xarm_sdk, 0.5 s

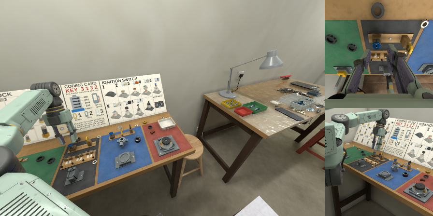R 741 277 80, -31 0 -95, 0 -100 0, 38. Base. Camera 238 -32 513, 77 -30 -56, -36 -93 0
arm.set_servo_cartesian([740.7, 276.6, 80.1, 179.9, 17.9, 0.0])
arm.set_gripper_position(267)
base.move(0.0, 0.0, 0.0)

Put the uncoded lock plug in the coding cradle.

arm.set_servo_cartesian([738.4, 281.6, 57.9, 179.9, 17.8, 0.5])
base.move(-0.2, 0.0, 0.0)
